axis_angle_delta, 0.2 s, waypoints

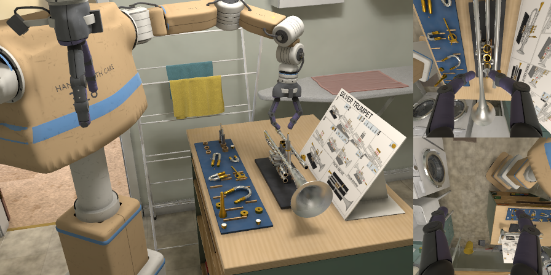R 297 -260 569, 0 0 -100, -57 82 0, 126, tips 0 -74 146, 0 74 147. L 429 461 224, -3 -9 -100, 83 55 -7, 25, tips 0 21 146, 0 -20 147. Base. Camera 728 -716 784, -40 80 -44, 91 42 -6

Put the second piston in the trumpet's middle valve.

right position: 0.0 0.1 0.0
left position: -4.6 2.7 0.5; rotation: -0.92 0.27 0.28 8.9; gripper: 2.4; thumb: 0.0 0.0 0.0; index: 0.0 0.0 0.0
base: 0.0 0.0 0.0
